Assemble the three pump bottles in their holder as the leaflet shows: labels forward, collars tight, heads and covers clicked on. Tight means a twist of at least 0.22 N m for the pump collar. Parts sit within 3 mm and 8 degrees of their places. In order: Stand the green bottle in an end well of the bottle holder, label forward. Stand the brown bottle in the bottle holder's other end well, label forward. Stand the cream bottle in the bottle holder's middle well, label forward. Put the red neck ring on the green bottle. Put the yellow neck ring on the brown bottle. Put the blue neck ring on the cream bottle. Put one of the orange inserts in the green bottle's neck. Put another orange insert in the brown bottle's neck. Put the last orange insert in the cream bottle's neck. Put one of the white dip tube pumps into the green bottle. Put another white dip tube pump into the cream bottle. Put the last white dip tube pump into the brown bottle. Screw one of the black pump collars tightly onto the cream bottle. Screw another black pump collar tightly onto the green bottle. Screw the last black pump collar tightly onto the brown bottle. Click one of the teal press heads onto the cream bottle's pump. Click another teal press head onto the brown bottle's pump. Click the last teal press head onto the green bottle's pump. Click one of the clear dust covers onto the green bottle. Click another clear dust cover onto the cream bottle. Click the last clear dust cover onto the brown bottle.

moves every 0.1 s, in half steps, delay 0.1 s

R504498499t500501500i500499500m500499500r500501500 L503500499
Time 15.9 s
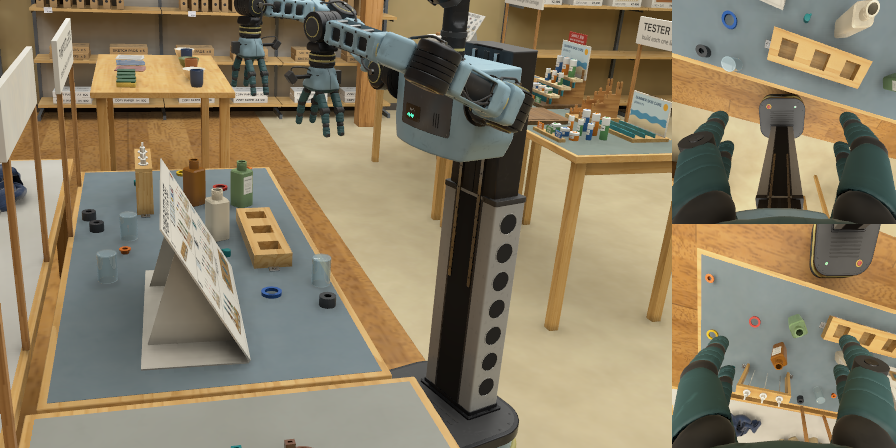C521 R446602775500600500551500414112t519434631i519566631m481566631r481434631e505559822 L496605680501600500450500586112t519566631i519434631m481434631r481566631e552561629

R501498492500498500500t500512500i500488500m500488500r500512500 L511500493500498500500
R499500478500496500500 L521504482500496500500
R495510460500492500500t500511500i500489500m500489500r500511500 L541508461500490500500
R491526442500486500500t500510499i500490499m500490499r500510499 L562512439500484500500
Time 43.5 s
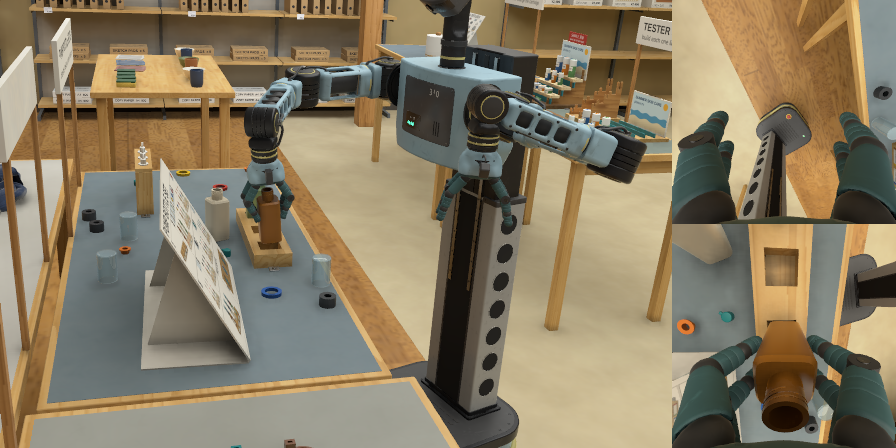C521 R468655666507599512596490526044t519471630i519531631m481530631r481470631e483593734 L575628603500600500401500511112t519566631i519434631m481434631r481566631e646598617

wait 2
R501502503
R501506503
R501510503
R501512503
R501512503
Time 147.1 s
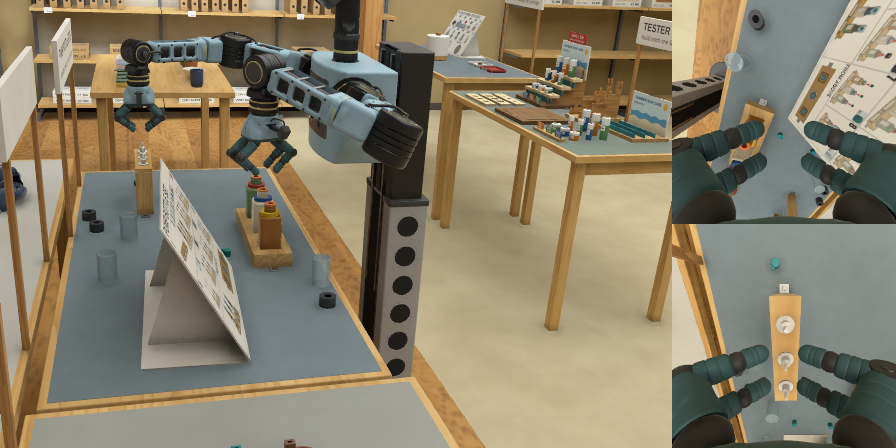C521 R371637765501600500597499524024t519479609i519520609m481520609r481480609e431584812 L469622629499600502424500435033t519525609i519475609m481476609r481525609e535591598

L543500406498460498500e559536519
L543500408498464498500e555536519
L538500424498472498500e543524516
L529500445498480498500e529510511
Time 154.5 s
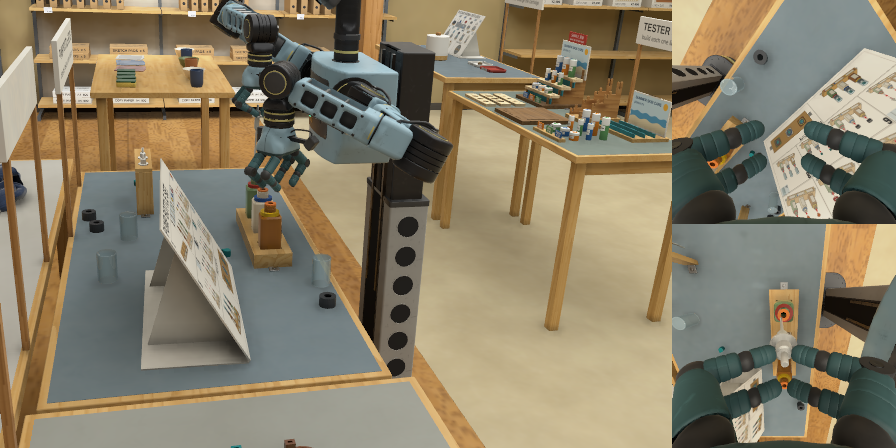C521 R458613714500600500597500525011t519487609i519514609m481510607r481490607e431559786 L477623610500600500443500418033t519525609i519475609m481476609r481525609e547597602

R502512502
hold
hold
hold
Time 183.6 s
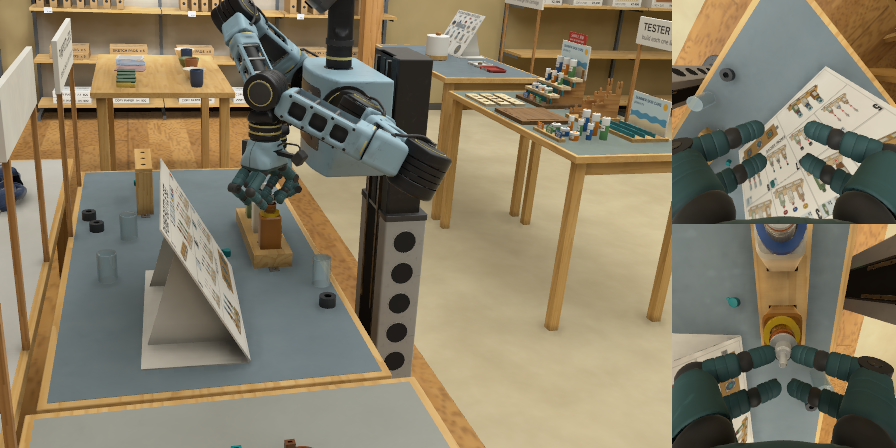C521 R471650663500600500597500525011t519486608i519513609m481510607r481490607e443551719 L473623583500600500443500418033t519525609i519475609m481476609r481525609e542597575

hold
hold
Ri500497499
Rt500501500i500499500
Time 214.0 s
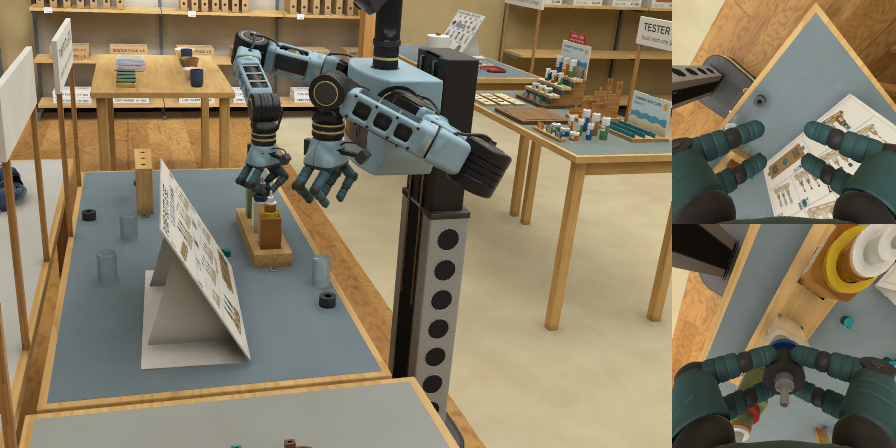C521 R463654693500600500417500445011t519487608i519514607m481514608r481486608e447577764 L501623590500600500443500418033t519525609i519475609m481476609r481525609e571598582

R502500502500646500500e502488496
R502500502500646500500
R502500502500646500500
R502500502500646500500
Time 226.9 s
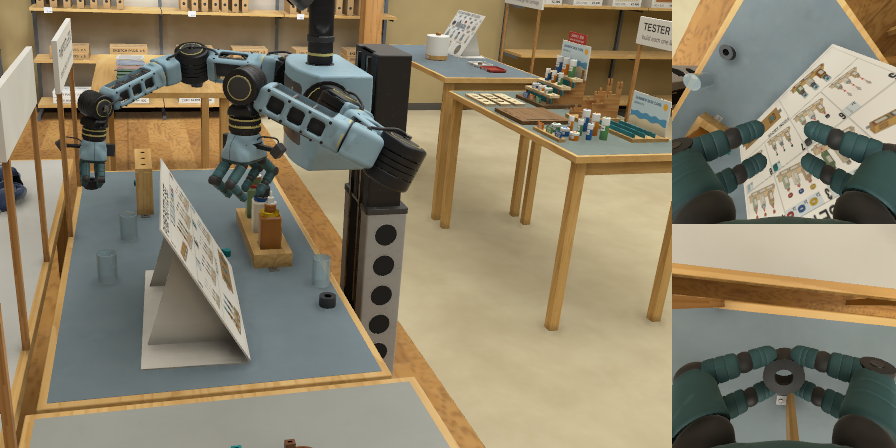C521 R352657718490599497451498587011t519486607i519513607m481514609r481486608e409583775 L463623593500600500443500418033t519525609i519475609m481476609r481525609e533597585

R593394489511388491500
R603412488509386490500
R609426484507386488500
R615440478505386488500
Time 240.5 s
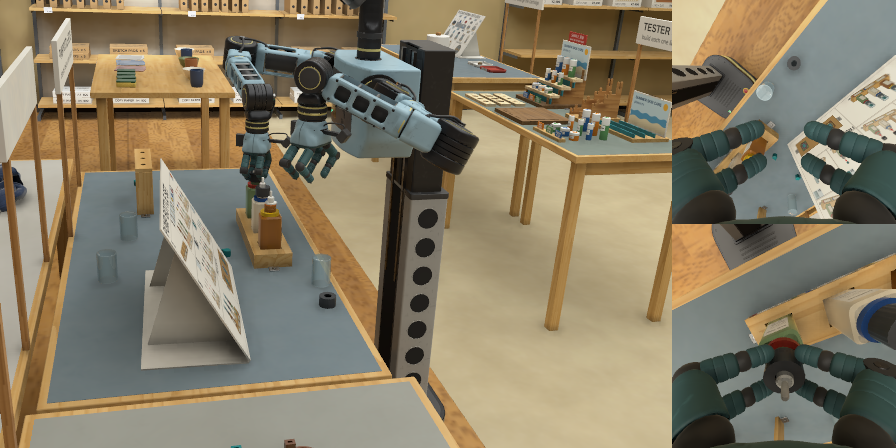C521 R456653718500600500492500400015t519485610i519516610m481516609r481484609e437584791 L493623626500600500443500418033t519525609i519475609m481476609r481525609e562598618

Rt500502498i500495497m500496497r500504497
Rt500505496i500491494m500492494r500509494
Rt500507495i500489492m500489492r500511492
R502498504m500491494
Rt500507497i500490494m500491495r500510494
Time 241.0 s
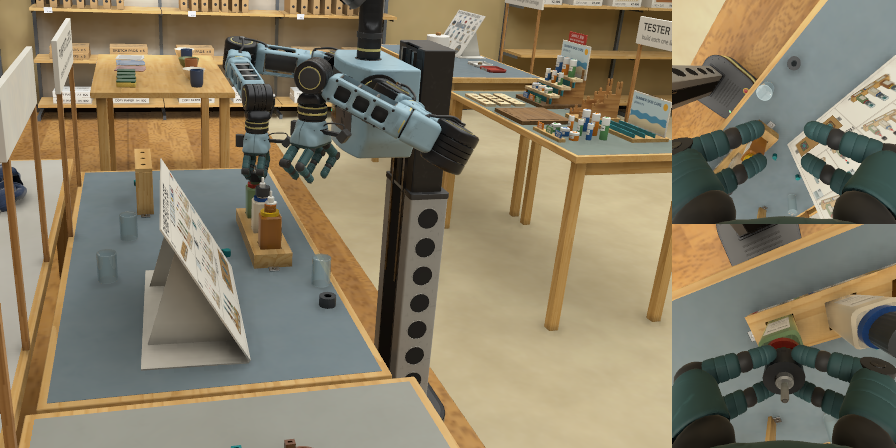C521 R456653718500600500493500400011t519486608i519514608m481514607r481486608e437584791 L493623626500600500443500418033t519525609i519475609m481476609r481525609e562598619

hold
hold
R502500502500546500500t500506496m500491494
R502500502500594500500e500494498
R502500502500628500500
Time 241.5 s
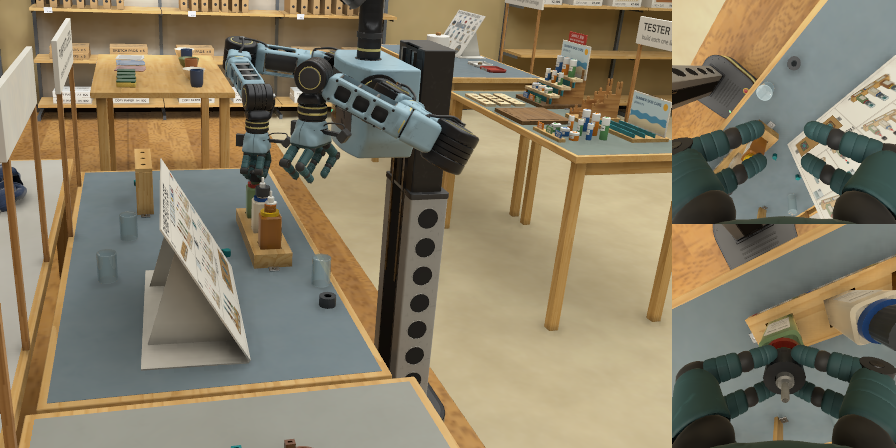C521 R456654719500600500471500404011t519487608i519514608m481514608r481487608e437584791 L493623626500600500443500418033t519525609i519475609m481476609r481525609e562598619

R502498502500640500500
R502498502500642500500e502488496
R502498502498642500500
R502500502498642500500
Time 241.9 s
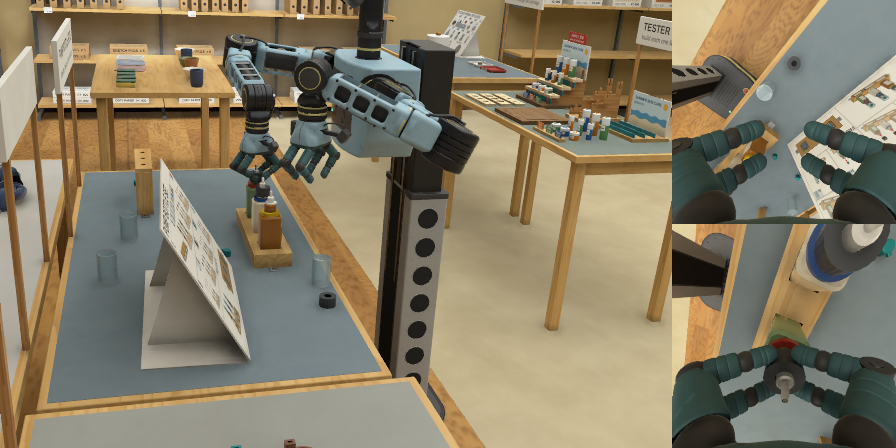C521 R456654718500600500409500458011t519487608i519514608m481514608r481487608e438582791 L493623626500600500443500418033t519525609i519475609m481476609r481525609e563598619

R502500502500642500500
R500500502500642500500
R500500502500642500500
R502500502500642500500
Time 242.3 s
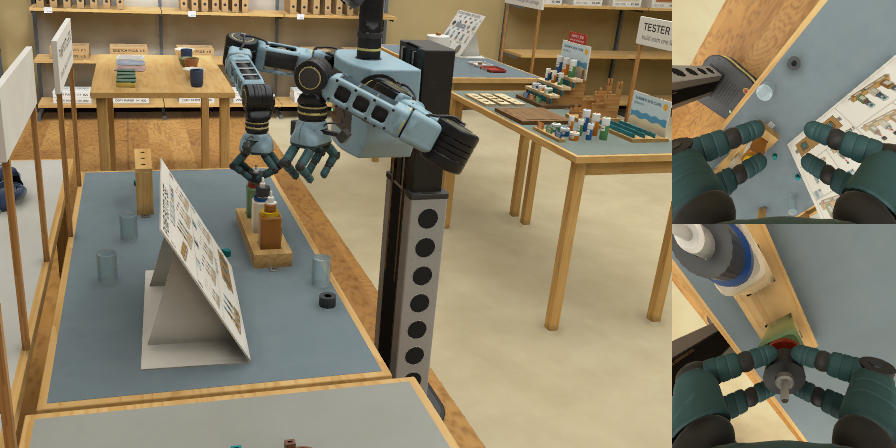C521 R456654718500600500409500541011t519487608i519514608m481514608r481487608e438582791 L493623626500600500443500418033t519525609i519475609m481476609r481525609e562598619

R502498502500644500500e502486496
R502498502500644500500
R502498502500642502500
R502500504500642502500
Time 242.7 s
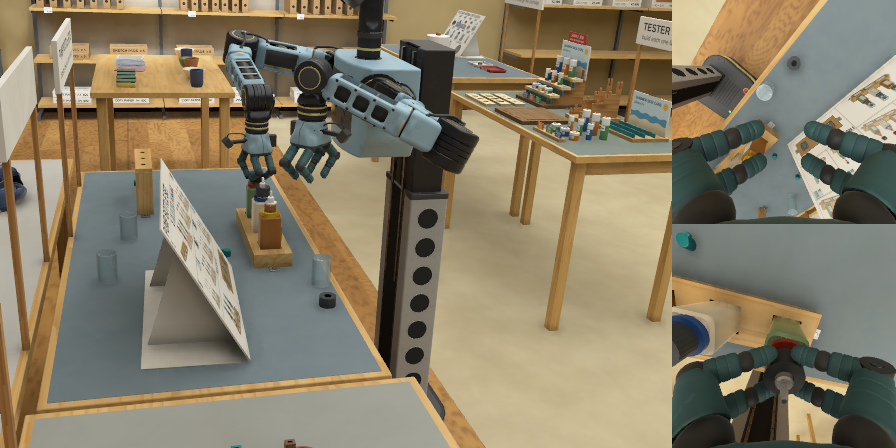C521 R456654718500600500472500596011t519487608i519514608m481514608r481487608e438580790 L493623626500600500443500418033t519525609i519475609m481476609r481525609e563597619

R502500502500642500500
R502500502500642500500
R500500502500642500500e504484492
R502500502500642500500
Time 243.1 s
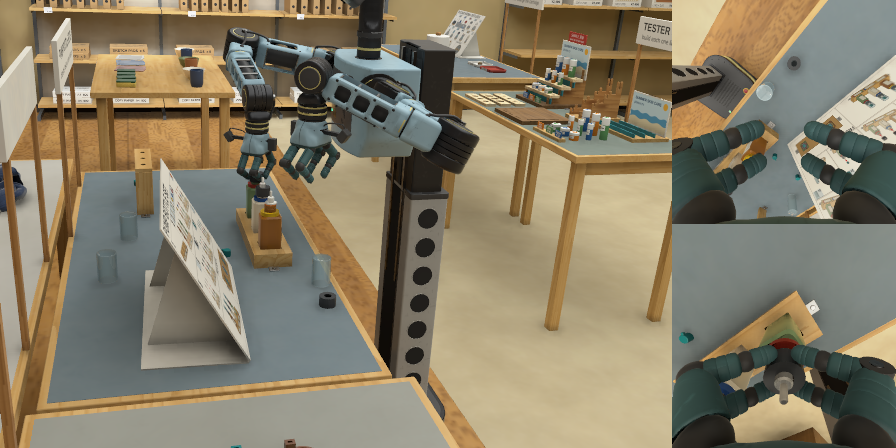C521 R456654718500600500553500585011t519487608i519514608m481514608r481487608e438578790 L493623626500600500443500418033t519525609i519475609m481476609r481525609e563597619

R502498502500642500500
R502498502500642500500
R500498502500642500500
R502500502500644500500
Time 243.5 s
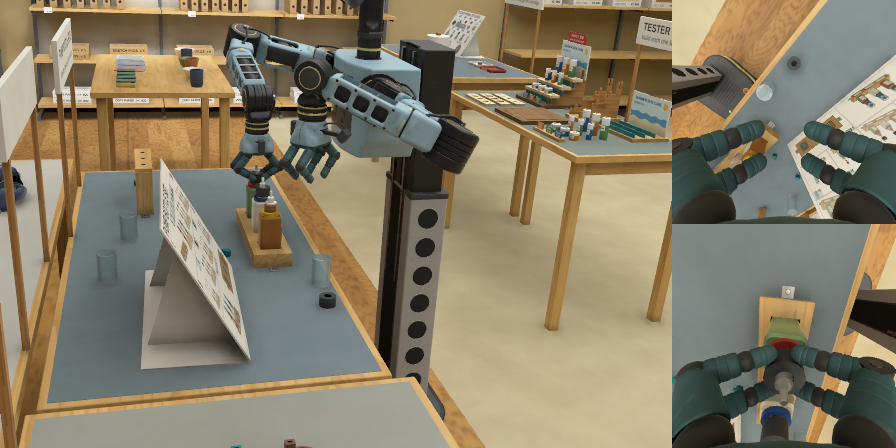C521 R456654718500600500599500515011t519487608i519514608m481514608r481487608e439575789 L493623626500600500443500418033t519525609i519475609m481476609r481525609e563597619

R502500502500644500500
R502500502500642500500e506480492
R500498502500634500500t500504497i500492495m500493496r500507495
R500498504500594500500t500502499i500497498m500498498r500503498
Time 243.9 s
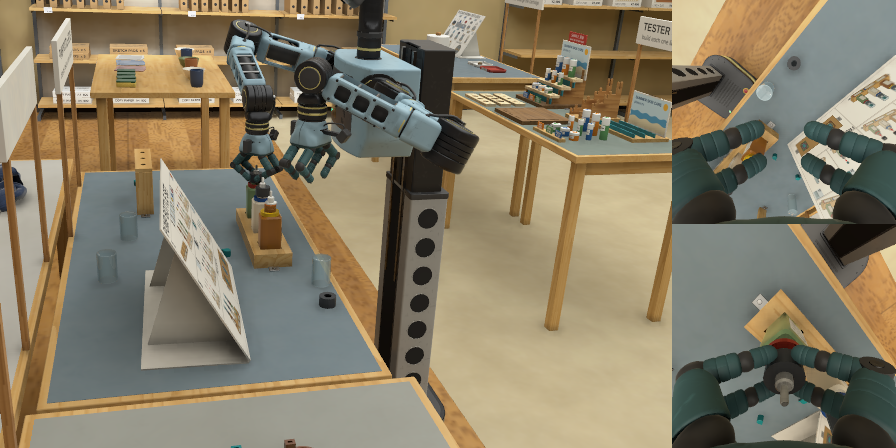C521 R456654718500600500577500436011t519487608i519514608m481514608r481487608e440572788 L493623626500600500443500418033t519525609i519475609m481476609r481525609e563598619

R502498504498550500500t500499500i500501500m500501500r500499500
Rt500497500i500503500m500503500r500497500
Rt500495500i500504500m500504500r500496500
hold
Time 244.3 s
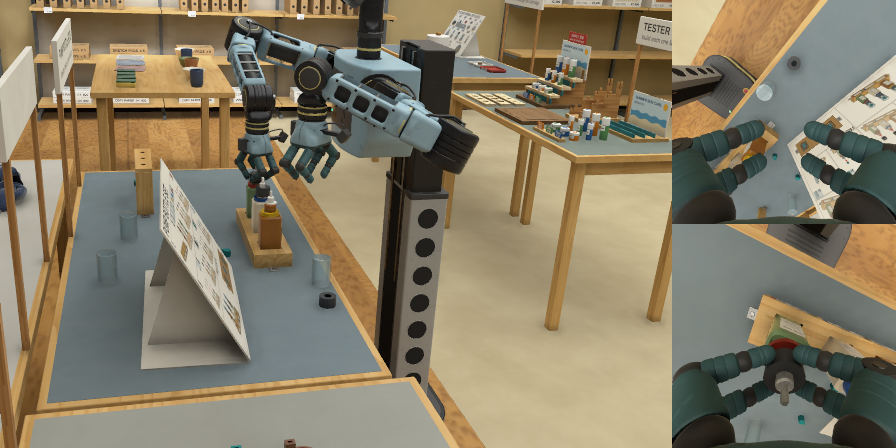C521 R456654719500600500561500421016t519484608i519516609m481517608r481484609e440571789 L493623626500600500443500418033t519525609i519475609m481476609r481525609e563598619

Ri500503500r500497500
Rm500502500
R502500502500492500500
R502500502500452500500m500500499
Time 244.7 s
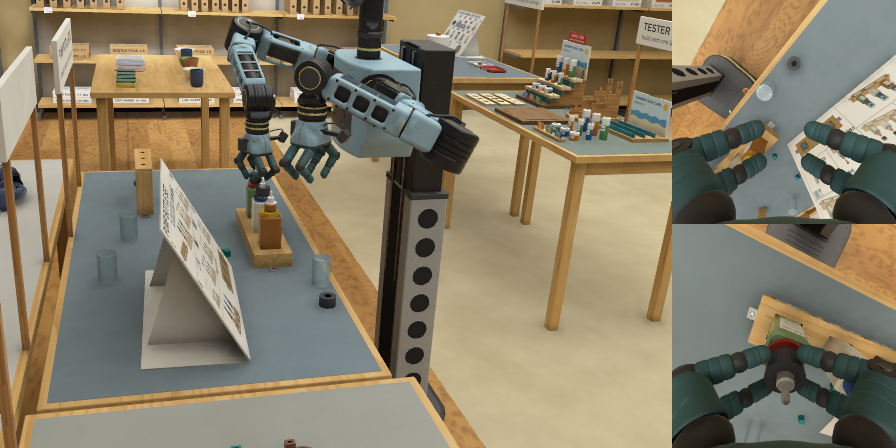C521 R456654719500600500562500421022t519481609i519519609m481520608r481481609e440572789 L493623626500600500443500418033t519525609i519475609m481476609r481525609e563598619

R500500502500406500500m500499500
R500498502500372500500
R502500502500360500500t500499500m500500501
R502500502500356500500
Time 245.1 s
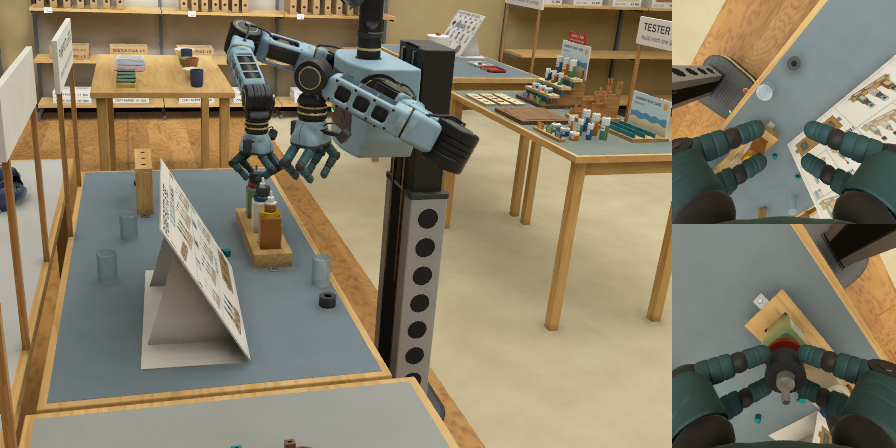C521 R456654718500600500597500475022t519481609i519519609m481519608r481481609e439574789 L493623626500600500443500418033t519525609i519475609m481476609r481525609e563598619

R502500502500354502500
R502500502500354502500
R502498502500354502500e498508500
R502498502500356500500
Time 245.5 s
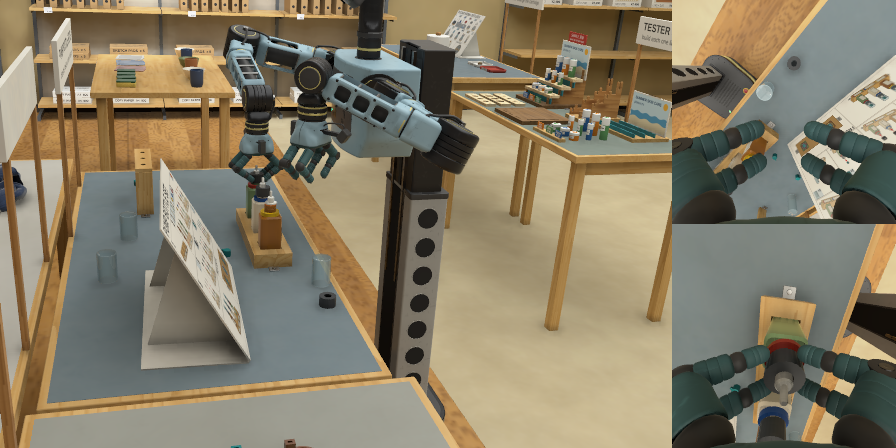C521 R456654718500600500581500558023t519480609i519519609m481519609r481481609e439577790 L493623626500600500443500418033t519525609i519475609m481476609r481525609e563598619

R502498502500356500500
R502500502500356500500
R500500504500356500500
R502500504500354500500
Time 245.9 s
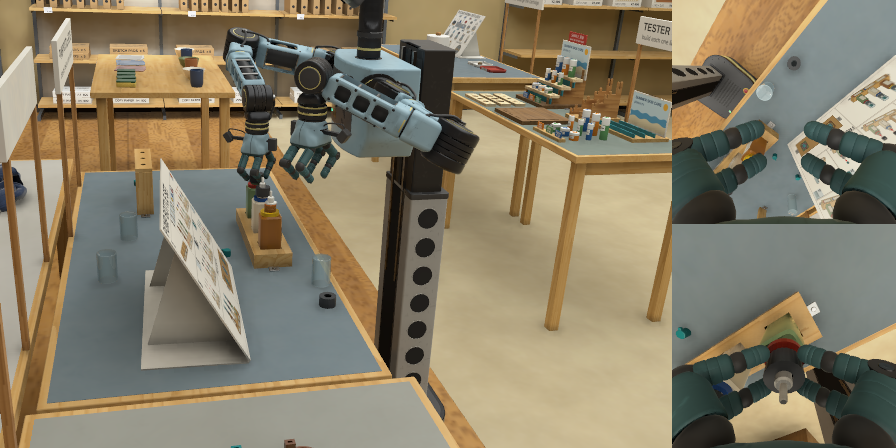C521 R456654718500600500508500600023t519480609i519519609m481519609r481481609e438579790 L493623626500600500443500418033t519525609i519475609m481476609r481525609e563597619

R502498502498354500500e500506500
R502498502498354500500
R500500502500356500500
R500500502500356500500
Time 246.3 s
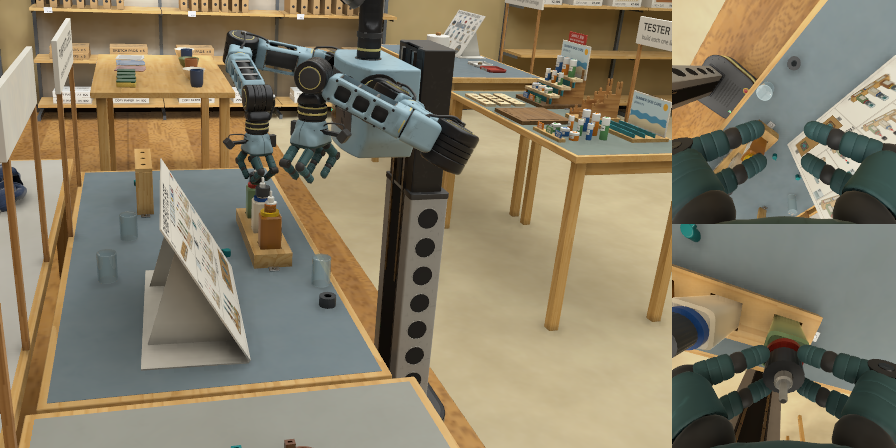C521 R456654718500600500428500570023t519480609i519519609m481519609r481481609e438581791 L493623626500600500443500418033t519525609i519475609m481476609r481525609e562598619

R502500502500356500500
R502498502498356500500
R502498502498354500500e500502500
R502500504500354500500
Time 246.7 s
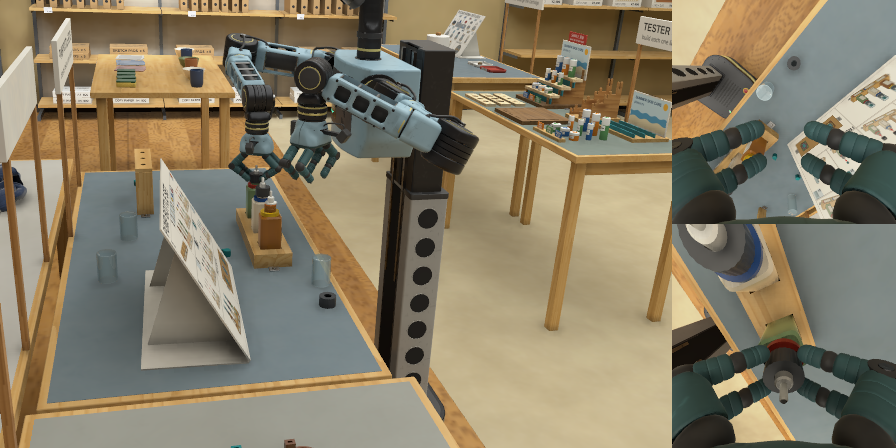C521 R456654718500600500400500490023t519480609i519519609m481519609r481481609e438582791 L493623626500600500443500418033t519525609i519475609m481476609r481525609e562598619

R502500502500354500500
R502500502500356500500
R500500502500356500500
R500500502500356500500
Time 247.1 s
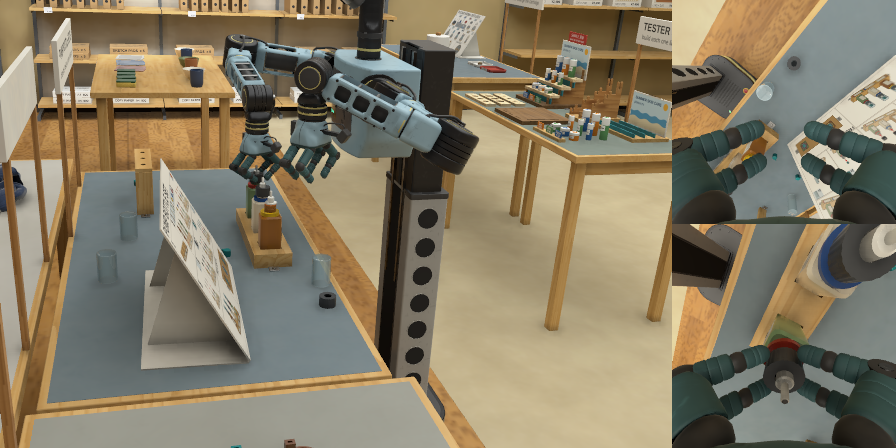C521 R456654718500600500443500418023t519480609i519519609m481519609r481481609e437584791 L493623626500600500443500418033t519525609i519475609m481476609r481525609e562598619

R502498502500364500500t500505500i500495500m500495500r500505500
R502498502500404500500
R502500502500450500500m500495500
R502500502500482500500t500500501i500500501r500500501
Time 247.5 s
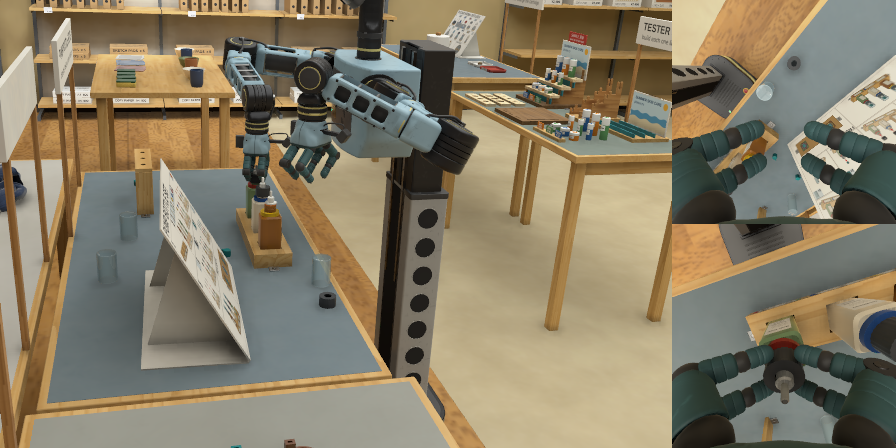C521 R456654718500600500503500400015t519484609i519516609m481515609r481484609e437585791 L493623626500600500443500418033t519525609i519475609m481476609r481525609e562598619

Rt500502499i500496498m500497498r500504498
Rt500505496i500492494m500493495r500508494
Rt500506496i500490493m500492494r500510493
Rt500504497i500493495m500494496r500507495
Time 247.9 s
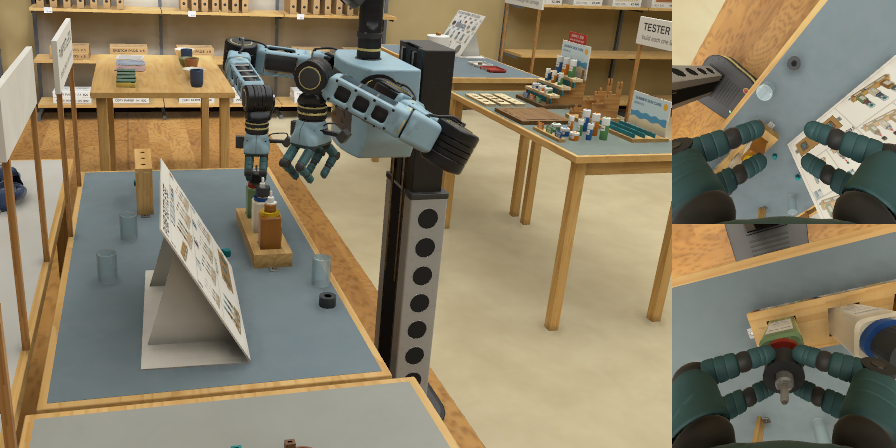C521 R456654718500600500505500400012t519486607i519514608m481514608r481486608e437585791 L493623626500600500443500418033t519525609i519475609m481476609r481525609e562598619

Ri500494496
hold
Rr500507496
Ri500493496m500494496
hold
R500498504500524500500r500508495e500494500
R500498504500568500500t500504498i500493495m500493496
R502498502500606500500
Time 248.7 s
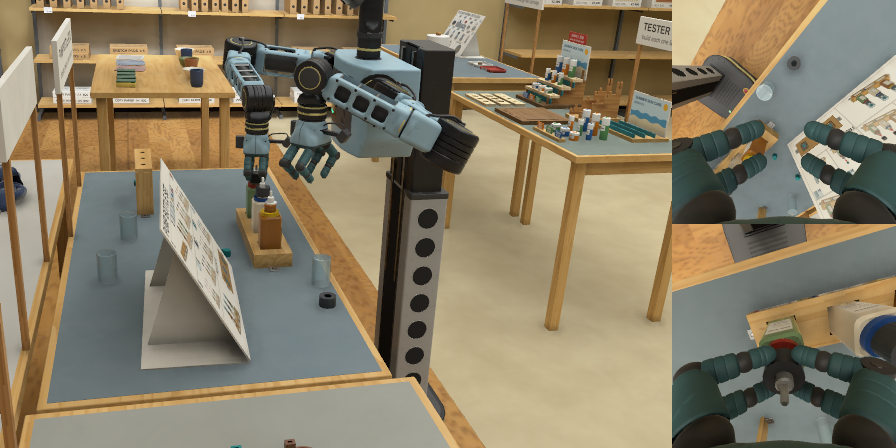C521 R456654719500600500490500400012t519486608i519514608m481514608r481486608e437584791 L493623626500600500443500418033t519525609i519475609m481476609r481525609e563597619

R502500502500626500500t500505497i500491494m500492495r500509494
R502500502500632500500e502488496
R502500502500634502500
R502498502500636502500
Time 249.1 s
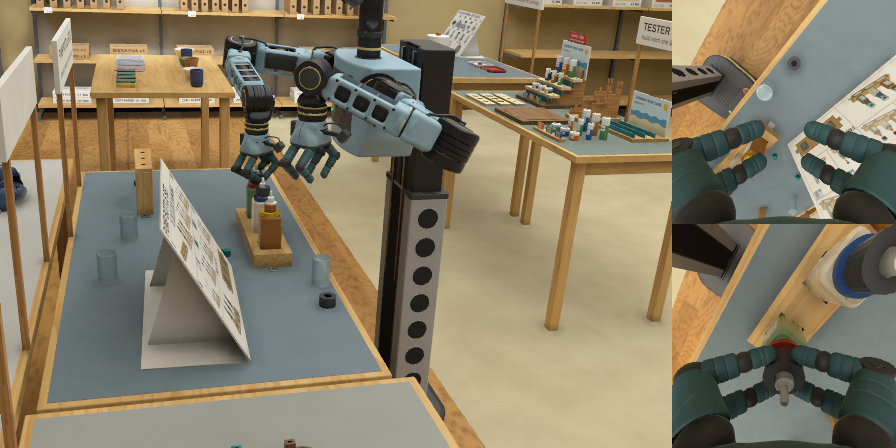C521 R456654718500600500423500436012t519486608i519514608m481514608r481486608e438583791 L493623626500600500443500418033t519525609i519475609m481476609r481525609e563597619

R502498502500636500500
R502498502498636500500
R500500502498634500500
R502500502500634500500
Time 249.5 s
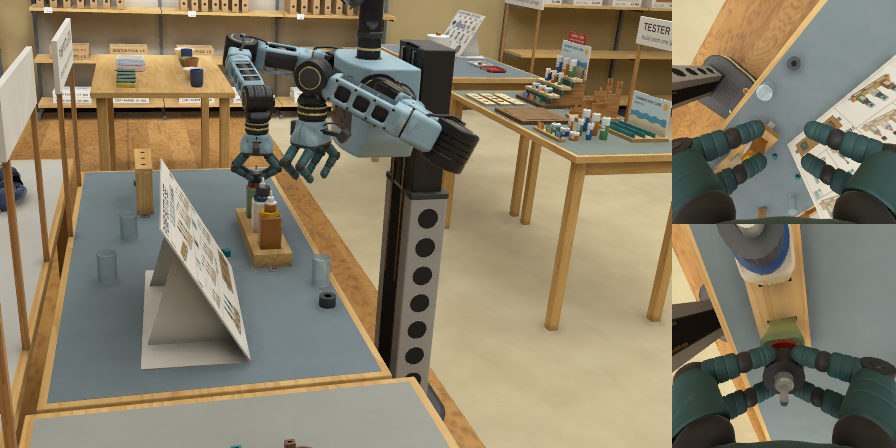C521 R456654718500600500401500512012t519486608i519514608m481514608r481486608e438582791 L493623626500600500443500418033t519525609i519475609m481476609r481525609e563597619

R502500502500634500500
R502500502500634500500
R502498502500634500500e502488496
R502498502500636500500
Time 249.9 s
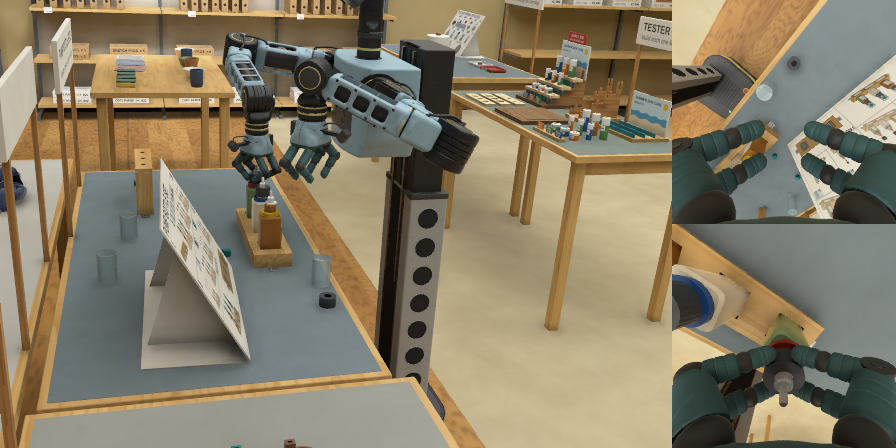C521 R456654718500600500440500580012t519486608i519514608m481514608r481486608e438581791 L493623626500600500443500418033t519525609i519475609m481476609r481525609e563597619

R502498502500636500500
R502500504500636500500
R502500504500634500500
R502500502500634500500e504486492
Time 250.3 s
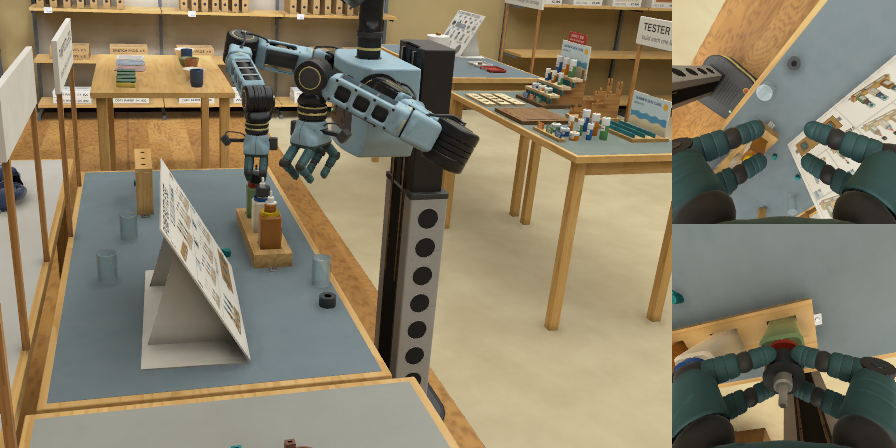C521 R456655719500600500517500599012t519486607i519514608m481514608r481486608e438580791 L493623626500600500443500418033t519525609i519475609m481476609r481525609e563597619

R500500502500634500500
R500498502500636500500
R502498502500636500500
R502498502500636500500
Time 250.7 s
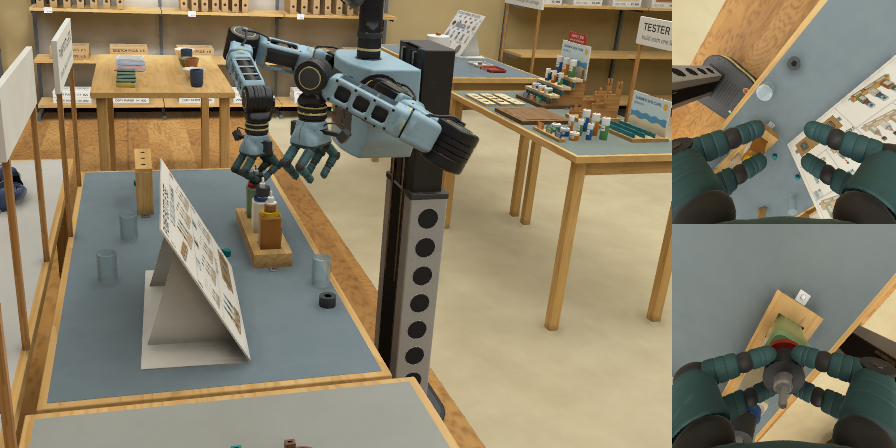C521 R456655718500600500583500556012t519486607i519514608m481514608r481486608e439577790 L493623626500600500443500418033t519525609i519475609m481476609r481525609e562598619

R502500502500634500500
R502500502500624500500
R502500502500604500500
R500500502500588500500
